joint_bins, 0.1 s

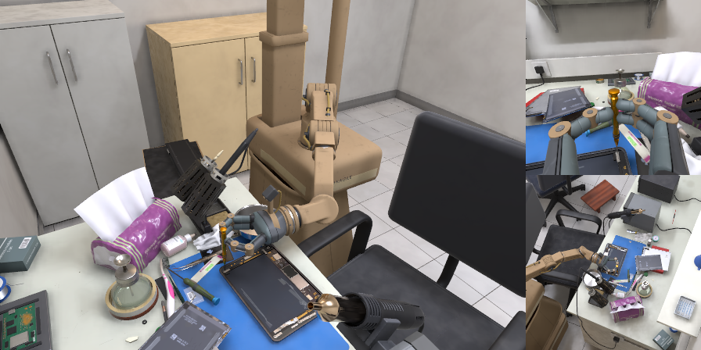R joints 35 84 32 94 -73 51, 404 -474 844, -5 -100 1, -100 5 -1, 2, tips 0 -7 107, 10 10 110, -10 10 111. Torso joints 274. Camera 892 -659 1337, -73 40 -55, 49 87 0

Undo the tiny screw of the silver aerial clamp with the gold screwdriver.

130 116 155 112 131 146 0 128 128 128 128 128 128 128 128 128 128
